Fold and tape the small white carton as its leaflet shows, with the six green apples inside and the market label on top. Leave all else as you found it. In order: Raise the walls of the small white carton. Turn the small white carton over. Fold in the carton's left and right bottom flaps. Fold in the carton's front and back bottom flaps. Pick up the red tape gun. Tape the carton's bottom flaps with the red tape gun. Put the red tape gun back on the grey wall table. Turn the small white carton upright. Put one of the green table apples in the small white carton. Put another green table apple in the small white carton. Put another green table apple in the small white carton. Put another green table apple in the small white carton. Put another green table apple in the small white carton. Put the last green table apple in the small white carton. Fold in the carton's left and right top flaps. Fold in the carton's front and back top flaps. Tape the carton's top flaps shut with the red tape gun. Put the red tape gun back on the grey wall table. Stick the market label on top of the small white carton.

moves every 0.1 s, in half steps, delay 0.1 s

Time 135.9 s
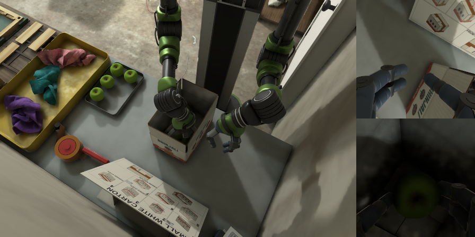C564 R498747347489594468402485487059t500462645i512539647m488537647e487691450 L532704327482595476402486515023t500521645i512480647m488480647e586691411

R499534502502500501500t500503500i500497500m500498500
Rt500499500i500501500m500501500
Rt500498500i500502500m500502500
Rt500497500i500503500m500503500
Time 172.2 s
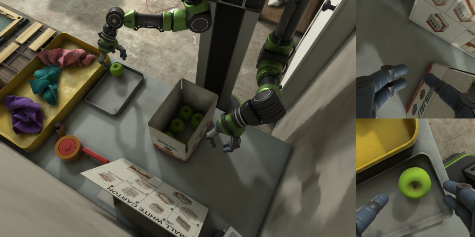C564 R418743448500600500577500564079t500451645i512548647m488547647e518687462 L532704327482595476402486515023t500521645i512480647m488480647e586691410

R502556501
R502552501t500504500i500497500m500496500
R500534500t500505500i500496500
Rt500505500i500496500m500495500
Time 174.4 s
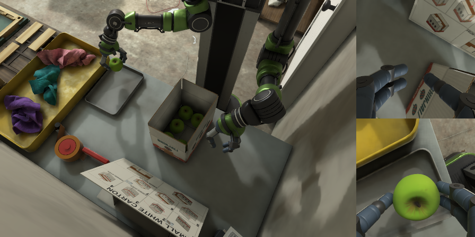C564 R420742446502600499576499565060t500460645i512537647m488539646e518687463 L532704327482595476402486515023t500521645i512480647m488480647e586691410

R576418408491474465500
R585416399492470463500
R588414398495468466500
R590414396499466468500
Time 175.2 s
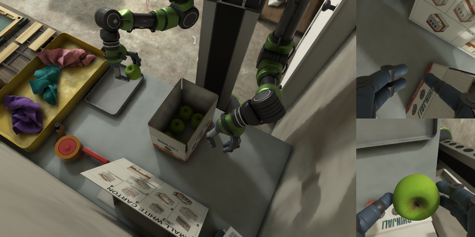C564 R449712411537593504543479588060t500460645i512537647m488539646e502690471 L532704327482595476402486515023t500521645i512480647m488480647e586691410

R599428391501466485500
R603434390500468487500
R608440390500472489500
R613446392499474491500
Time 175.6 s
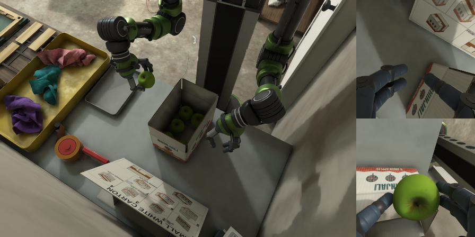C564 R466699391542590514523475594060t500460645i512537647m488539646e488692463 L532704327482595476402486515023t500521645i512480647m488480647e586691411

R619454394499476491500
R624464398500476489500
R629476402500478489500
R631490409501482492500
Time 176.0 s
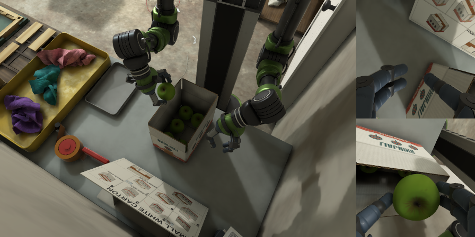C564 R487692373544588521507474596060t500460645i512537647m488539646e483690447 L532704327482595476402486515023t500521645i512480647m488480647e586691411

R614512426502486494500
R589534447502490494500
R553568470501494498500
R526596486500498500500
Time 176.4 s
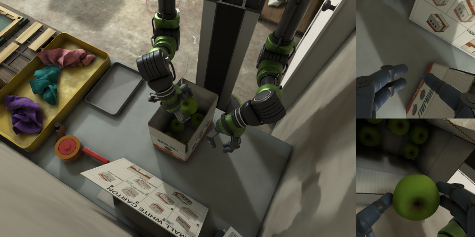C564 R506695360544586526498472596060t500460645i512537647m488539646e485688436 L532704327482595476402486515023t500521645i512480647m488480647e586691411

R510616497499500504500
R506624502499500504500
R504628501499500504500
R504628501500500506500
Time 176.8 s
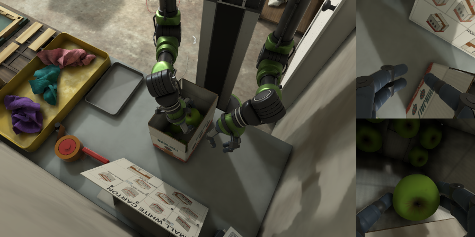C564 R508715359542586527497472596060t500460645i512537647m488539646e486690442 L532704327482595476402486515023t500521645i512480647m488480647e586691411

R504628499500500506500
R506622500
R504608501499498504500
R503588503499500504500
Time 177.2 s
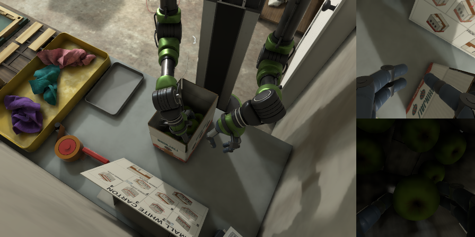C564 R509738358540587528498471596060t500460645i512537647m488539646e487690446 L532704327482595476402486515023t500521645i512480647m488480647e586691411

R501570503499500504500
R501556503t500508499i500493499m500492499
R501536503t500503500i500498500m500497500
R502516501499500502500t500499500i500501500m500501500
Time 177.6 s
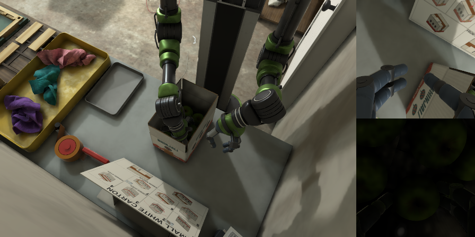C564 R509751358538588528498471596061t500460645i512537647m488539646e487691446 L532704327482595476402486515023t500521645i512480647m488480647e586691411

Rt500498500i500502500m500502500
Rt500497500i500503500m500503500
R499498502t500496500i500504500m500504500
Rt500494500i500507500m500505500
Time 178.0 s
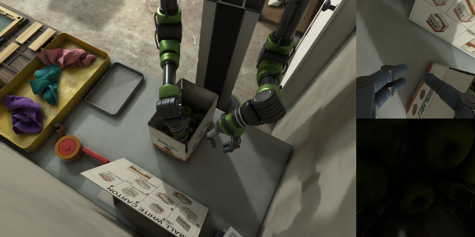C564 R509752358538589527498471596065t500458645i512539647m488541647e487691446 L532704327482595476402486515023t500521645i512480647m488480647e586691411

Rt500494500
Rt500495500
hold
hold
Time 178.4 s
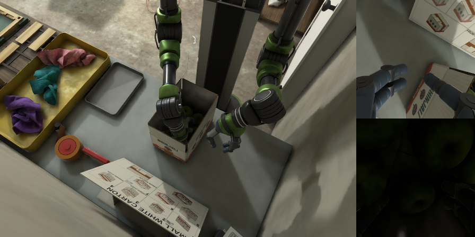C564 R509752358538589527498471596076t500452645i512545647m488545647e487691446 L532704327482595476402486515023t500521645i512480647m488480647e586691411

hold
hold
hold
Rt500500501
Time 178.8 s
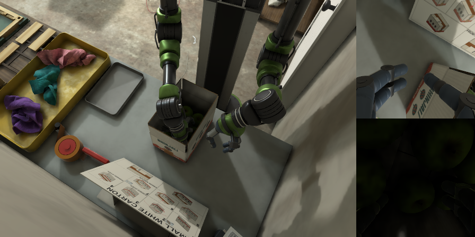C564 R509752358538589527498471596078t500451645i512545647m488546647e487691446 L532704327482595476402486515023t500521645i512480647m488480647e586691411

R499490502 L492498499500502500500
R499464502t500501501 L469500491502504501500
R497432503499500497500t500502500 L438502482504508501500
R495396502499500496500 L405502470504514501500
R495370502500502494500 L379504463504518499500
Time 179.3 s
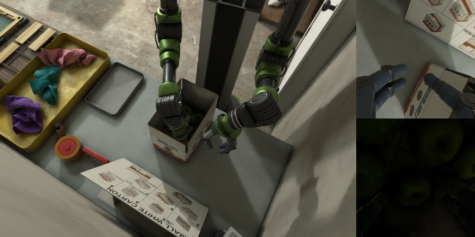C564 R509747358538589527498471596077t500451646i512545647m488546647e487691447 L527704325482596478403485517023t500521645i512480647m488480647e584690407

R495354502500502494500 L364506464508522496500
R494352504500500494500 L360510475510526491500
R494352504500500494500 L361514497514530486500
R496360505500500494500 L368522525516532485500
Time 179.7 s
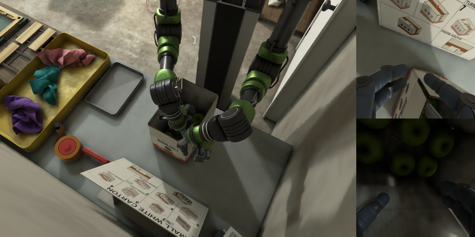C564 R508722358541587526498472596076t500452646i512546647m488546647e487690445 L505706319482597485405487528023t500521645i512480647m488480647e573685392

R497384508498498493500 L380528555518534485500
R501414520495492492500t500506500i500494500m500493500 L400532570519532488500
R511450540483482488500t500511500i500488500m500488500 L426528571516526491500
R521474561474474482500t500511500i500488500m500488500 L451520555513518494500
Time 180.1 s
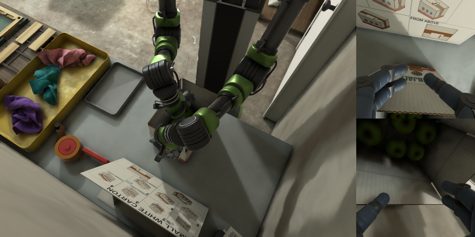C564 R507701360544586525496474597074t500454646i512545647m488544647e486689439 L483711326490599498411492546023t500521645i512480647m488480647e558677384

R526488575467470480500t500512500i500488500m500488500 L475510534
R528492582465468479500t500512500i500488500m500488500
R531494585463468478500t500513500i500488500m500488500
R533494586463468480500t500503499i500498500m500498500
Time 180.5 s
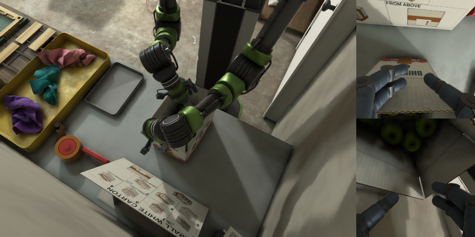C564 R511698369549585518480491597048t500467646i512531647m488531647e486691454 L476714333493600504415492552023t500521645i512480647m488480647e554675384

R531494585463470480500t500506498i500495499m500496499
R532496582462470482500t500502500i500499500m500499500
R532498577459472483500t500505499i500496499m500496499
R530504570456474486500t500508498i500494498m500494499
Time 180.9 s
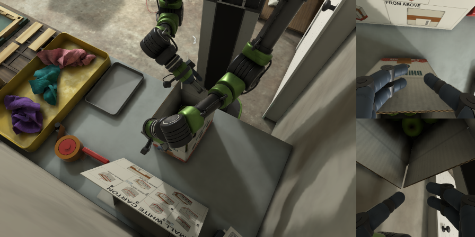C564 R517696386557582508460520589030t500476645i512523647m488523646e489691475 L476714334493600505415491552023t500521645i512480647m488480647e554675384

R528512559455476490500t500501500i500499500m500499500
R524522547453478494500t500500501i500500501
R520530533452480498500t500503500i500497500m500497500
R514538520451484501500t500499500i500500501m500500501
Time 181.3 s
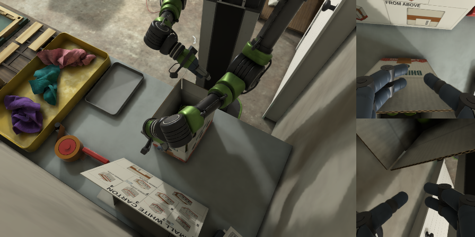C564 R522698397562578495449545573024t500480645i512521646m488521646e493686494 L476714334493600505415491552023t500521645i512480647m488480647e554675384

R512546509447486504500t500498501m500500501
R508548501449490507500i500501500
R505548498452494508500
R501540496459498509500
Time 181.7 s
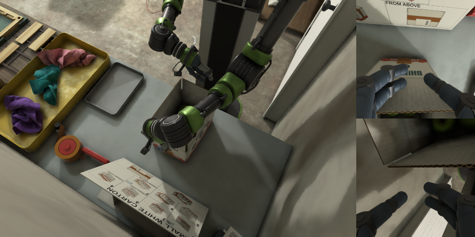C564 R524706398562575476442564551024t500479645i512520647m488520647e495681505 L476714334493600505415491552023t500521645i512480647m488480647e554675384

R501526498
R500510500488500504500
hold
hold
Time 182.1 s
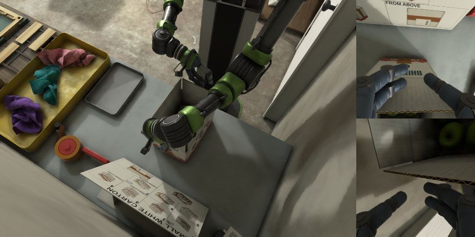C564 R524711397559572464439570538025t500478646i512520646m488521647e496678509 L476714334493600505415491552023t500521645i512480647m488480647e554675384

hold
hold
R504500501
hold
R504500501
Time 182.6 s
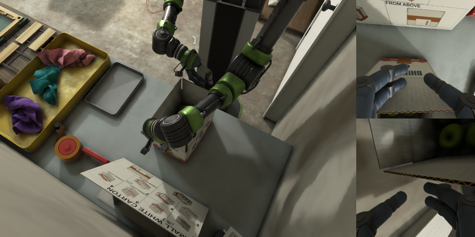C564 R524711397559572463439569538025t500478646i512520646m488521647e496678509 L476714334493600505415491552023t500521645i512480647m488480647e554675384

R504498501
hold
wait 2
R500500500 L504498506
R498500495 L507498509
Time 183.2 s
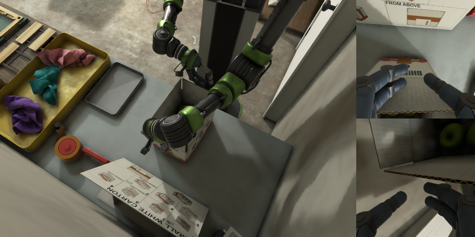C564 R524711397559572463439569538025t500478646i512520646m488521647e495678509 L476714334493600505415491552023t500521645i512480647m488480647e554675384

R492500487 L511498517
R487498478503500503500 L516498525
R484500467508498513500 L521498535
R483502458515498524500 L527500542
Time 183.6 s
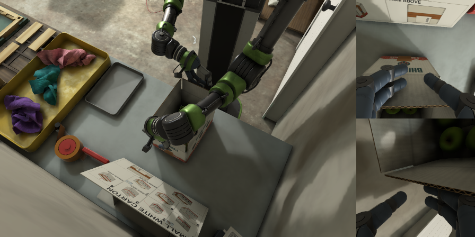C564 R523711395559572463439569538025t500478646i512520646m488521647e496680507 L478714336492600504415491552023t500521645i512480647m488480647e555677386

R483508453516500531500 L528506546503500499500
R482514451515502535500 L528514546505500498500
R483524453509502541500 L528524546510500495500
R484532456503504546500 L527532544514500490500
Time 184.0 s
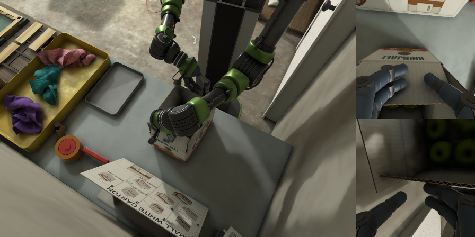C564 R520712389548582471430557543024t500478646i512520646m488521647e491685497 L481714342492600505415491552023t500521645i512480647m488480647e560681391

R484540456499504549500i500501501 L527540544519498488500
R484546456498504548500i500502502 L527544544519498488500
R482550455499504544500i500504502 L529548544519500490500m500499500
R483552458499506538500i500505502 L527550542513500492500
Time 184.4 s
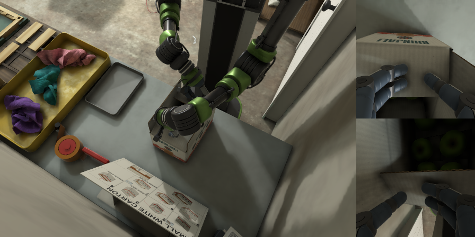C564 R515720380520594472417532546023t500478646i512517645m488521647e486688488 L486720350499599514414491551023t500521645i512480647m488481646e562683394

R489554473i500505502 L519552530508500495500
R496556488i500501500 L511558517
R502556505502500501500i500499499 L502558501500500500500i500497501
R507554515505500498500m500504501 L495556490497500503500
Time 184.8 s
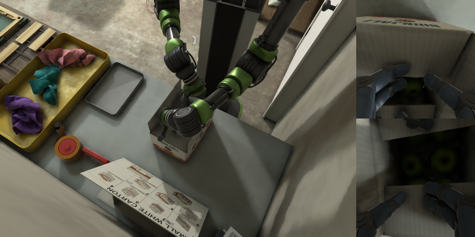C564 R513729374504596472414517548024t500478646i512521648m488517646e484689483 L490729356502598520414492551022t500521645i512482646m488480646e564684397

R513552522513500492500m500505502 L490552481488500509500i500496501
R516548527522500487500 L487546476483500511500
R516538527524500485500m500506502 L487538476481500512500i500496501
R516528527522500487500 L487528476481500510500i500496501
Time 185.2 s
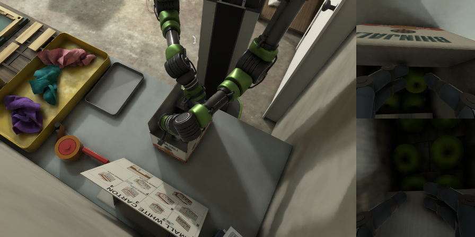C564 R514738377507597479415517550023t500478646i512520646m488518646e484689483 L488738353499599515415491551023t500521645i512481646m488480646e565685397

R512518521514500490500 L492518482487500508500i500496502
R509512516509500493500 L493510489489500507500
Rm500504501 Li500496502
L496504494497500503500
